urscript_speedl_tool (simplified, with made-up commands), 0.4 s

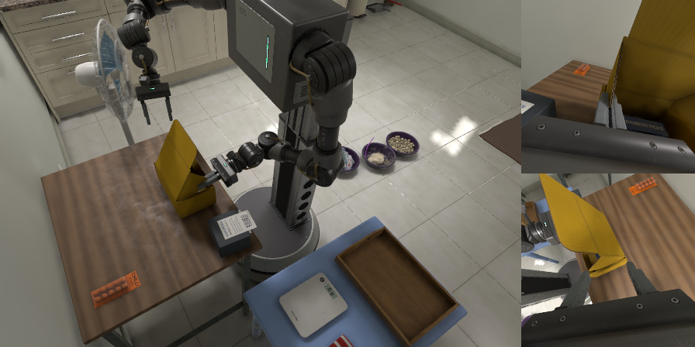R -328 792 896, 18 82 -55, -94 -2 -33, 65. L -176 919 707, -83 18 -53, -55 -1 84, 2. Base. Camera 1827, 3 77 64, 100 -4 0

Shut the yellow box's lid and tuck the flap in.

right: speedl(in_tool([0.234, 0.000, 0.065, 0.21, -0.32, -0.35]), a=5)
right: rq_move(104)
left: speedl(in_tool([-0.001, 0.000, 0.000, 0.00, 0.00, 0.00]), a=5)
left: rq_move(255)
set_base([0.000, 0.000, 0.000])
